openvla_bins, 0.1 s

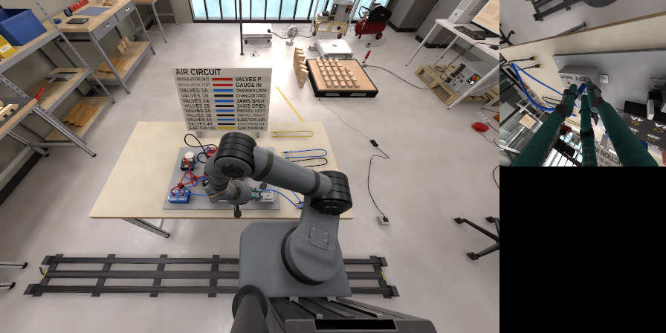R 38 143 834, 51 20 83, -68 69 25, 24. Base. Head 0 57. Camera 841, 0 -54 -84

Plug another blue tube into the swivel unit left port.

127 127 125 128 128 128 49 128 128 128 128 128
